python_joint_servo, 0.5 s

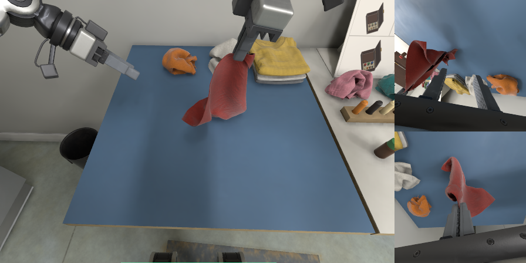R joints 97 35 -82 102 94 -87 -22, 458 -83 316, 16 19 -97, -99 1 -16, 2. L joints 78 55 -80 93 117 -62 -26, 495 160 245, 10 -68 -73, 83 46 -32, 50. Torso joints 436. Base. Head 0 55. Camera 112 0 538, 57 0 -82, 0 -100 0
right.servo_j([1.688, 0.618, -1.425, 1.787, 1.639, -1.517, -0.389])
right.gripper.move(0.002)
left.servo_j([1.363, 0.968, -1.388, 1.615, 2.044, -1.082, -0.452])
left.gripper.move(0.050)
torso.move(0.436)
base.move(0.000, 0.000, 0.000)
head.move(0.000, 0.959)

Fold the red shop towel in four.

right.servo_j([1.809, 0.642, -1.320, 1.735, 1.761, -1.584, -0.438])
left.servo_j([1.261, 1.045, -1.270, 1.652, 2.198, -1.099, -0.863])
torso.move(0.437)
